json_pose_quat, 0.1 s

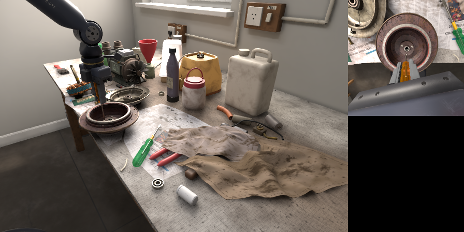R 552 32 124, 1 0 -100, 28 -96 0, 19. Base. Camera 348 -702 461, 50 71 -49, 82 -58 0
{"arm": {"position": [0.552, 0.032, 0.124], "rotation": [0.001, -0.990, -0.144, -0.003], "gripper": 0.019}, "base": [0.000, 0.000, 0.000]}

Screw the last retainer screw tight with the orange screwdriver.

{"arm": {"position": [0.551, 0.032, 0.127], "rotation": [0.001, -0.969, -0.247, -0.003], "gripper": 0.000}}
